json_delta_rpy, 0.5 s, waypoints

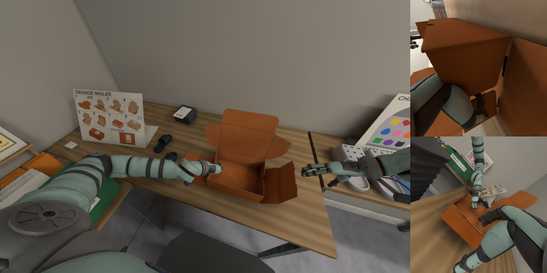R 446 -251 975, -1 28 -96, -1 96 28, 81, tips 13 -9 104, 17 88 105, 3 86 106. L 468 115 854, 77 13 -62, -10 99 8, 0, tips 13 -30 91, 16 -41 92, 6 -39 51. Base. Camera 109 27 1424, 65 25 -71, 33 -94 -3

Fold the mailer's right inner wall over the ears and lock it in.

{"right": {"position": {"x": 0.8, "y": 3.4, "z": -21.0}, "rotation": {"roll": 1.1, "pitch": -0.1, "yaw": 0.0}, "grip": 0.82, "thumb": {"thumb_x": -0.1, "thumb_y": 8.2, "thumb_z": 1.1}, "index": {"index_x": 0.5, "index_y": -11.2, "index_z": 0.8}, "middle": {"middle_x": 0.0, "middle_y": -9.4, "middle_z": -0.4}}, "left": {"position": {"x": 1.5, "y": 1.1, "z": -6.4}, "rotation": {"roll": 0.1, "pitch": -0.3, "yaw": 0.5}, "thumb": {"thumb_x": 5.3, "thumb_y": -22.3, "thumb_z": -16.2}, "index": {"index_x": 4.7, "index_y": 17.0, "index_z": -15.9}, "middle": {"middle_x": -0.1, "middle_y": 1.1, "middle_z": 1.7}}, "base": {"forward": 0.0, "left": -0.1, "turn_left": 0.0}}
